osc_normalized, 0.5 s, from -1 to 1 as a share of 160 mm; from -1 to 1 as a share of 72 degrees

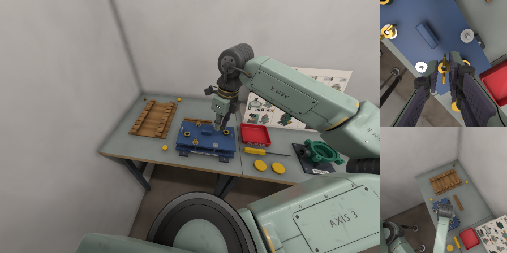R 596 -46 146, 1 0 -100, 82 -58 1, 15. Base. Camera 234 13 519, 66 11 -74, 16 -99 0

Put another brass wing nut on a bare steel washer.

[-0.239, 0.017, 0.011, -0.002, 0.000, 0.372, 0.87, 0.000, 0.000, 0.000]
